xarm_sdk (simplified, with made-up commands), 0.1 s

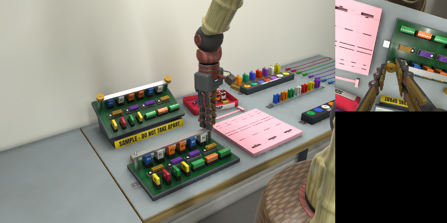R 521 -46 95, -1 0 -100, -27 96 0, 24. Base. Camera -160 514 589, 77 -45 -46, -53 -84 -6
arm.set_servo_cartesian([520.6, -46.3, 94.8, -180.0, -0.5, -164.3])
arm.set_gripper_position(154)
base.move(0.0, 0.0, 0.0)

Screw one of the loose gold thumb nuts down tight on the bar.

arm.set_servo_cartesian([519.7, -46.7, 95.4, -179.4, -0.5, -194.3])
arm.set_gripper_position(93)
base.move(0.1, 0.0, 0.0)
